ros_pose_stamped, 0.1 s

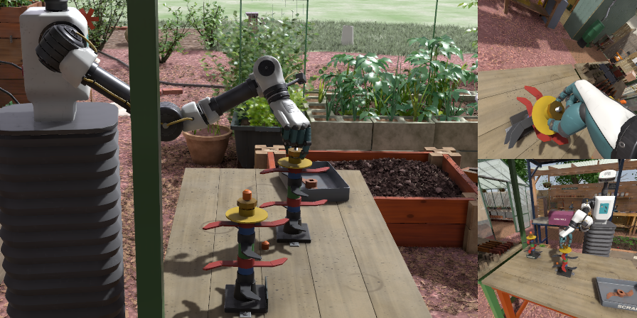R 609 -360 235, 0 1 -100, 47 -88 -1, 20, tips 15 23 124, 16 71 125, 6 43 64, -10 41 57, -21 40 52. Base. Camera 194 -2081 788, 15 94 -31, 99 -15 1
pose: {position: {x: 0.6088, y: -0.3597, z: 0.2350}, orientation: {x: -0.970, y: -0.242, z: -0.002, w: 0.005}}
gripper: {position: 0.0199}
thumb: {thumb_x: 0.0146, thumb_y: 0.0225, thumb_z: 0.1239}
index: {index_x: 0.0161, index_y: 0.0714, index_z: 0.1250}
middle: {middle_x: 0.0064, middle_y: 0.0434, middle_z: 0.0640}
ring: {ring_x: -0.0095, ring_y: 0.0406, ring_z: 0.0573}
little: {little_x: -0.0211, little_y: 0.0401, little_z: 0.0520}
base: {forward: 0.0000, left: 0.0000, turn_left: 0.000}

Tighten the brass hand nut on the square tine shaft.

pose: {position: {x: 0.6090, y: -0.3595, z: 0.2356}, orientation: {x: -1.000, y: -0.029, z: 0.000, w: 0.001}}
gripper: {position: 0.0048}
thumb: {thumb_x: 0.0166, thumb_y: 0.0360, thumb_z: 0.1209}
index: {index_x: 0.0170, index_y: 0.0568, index_z: 0.1215}
middle: {middle_x: 0.0064, middle_y: 0.0444, middle_z: 0.0634}
ring: {ring_x: -0.0105, ring_y: 0.0415, ring_z: 0.0565}
little: {little_x: -0.0206, little_y: 0.0401, little_z: 0.0518}
